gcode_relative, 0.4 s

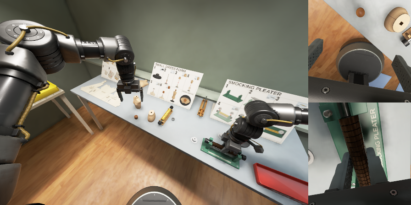R 374 -382 818, -1 0 -100, -87 49 0, 23. L 585 141 989, 0 0 -100, 0 -100 0, 110. Base. Camera 133 1 1398, 72 1 -69, 2 -100 0

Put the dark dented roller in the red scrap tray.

T1 G91 G1 X-6.4 Y-4.2 Z48.6 A0.0 B0.0 C0.0 S0.0
